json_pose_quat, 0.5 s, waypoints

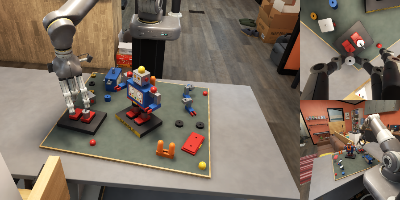R 714 -278 159, 0 0 -100, 83 56 0, 23, tips 0 -24 175, 30 95 177, 0 22 178, -30 105 172. Base. Camera 1499 43 752, -80 -1 -60, -4 100 5
{"arm": {"position": [0.714, -0.278, 0.159], "rotation": [0.000, -0.469, -0.883, 0.001], "gripper": 0.023, "thumb": [0.000, -0.024, 0.175], "index": [0.030, 0.095, 0.177], "middle": [0.000, 0.022, 0.178], "ring": [-0.030, 0.105, 0.172]}, "base": [0.000, 0.000, 0.000]}

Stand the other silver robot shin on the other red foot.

{"arm": {"position": [0.714, -0.278, 0.134], "gripper": 0.009, "thumb": [0.000, -0.012, 0.171], "middle": [0.000, 0.004, 0.171], "ring": [-0.030, 0.109, 0.169]}, "base": [0.000, 0.000, 0.001]}
